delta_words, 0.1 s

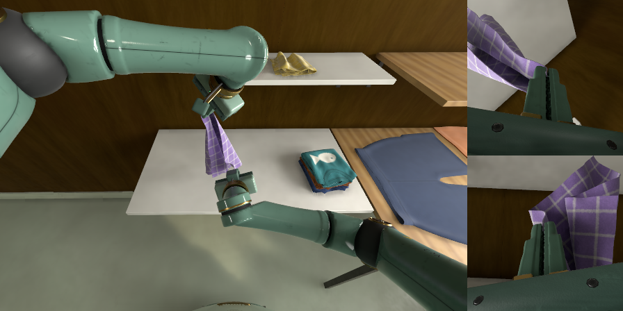R 7 498 370, 0 51 86, -96 24 -14, 2. L -76 285 411, -45 81 39, -60 -59 54, 2. Base. Head 0 48. Camera 1444, 0 74 67, 100 0 0

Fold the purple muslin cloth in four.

R right 16 up 10 near 3 tipnear 3 ccw 6 tipright 3 close 2 L left 7 down 1 near 5 tipnear 3 cw 5 tipright 2 open 2 B500500500
